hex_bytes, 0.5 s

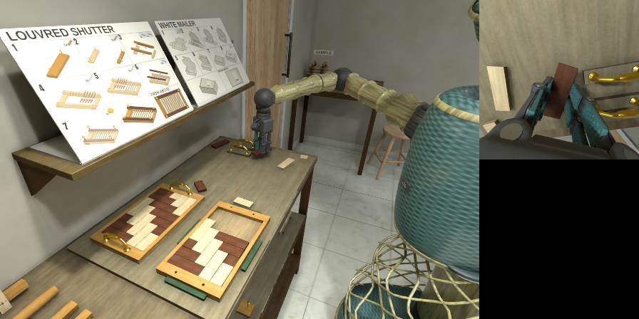R 106 568 1178, 0 100 0, -60 0 80, 32. Camera 634, 0 47 88, 100 0 0

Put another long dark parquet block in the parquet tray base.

C1C4C26FC7F4811ADEFFF
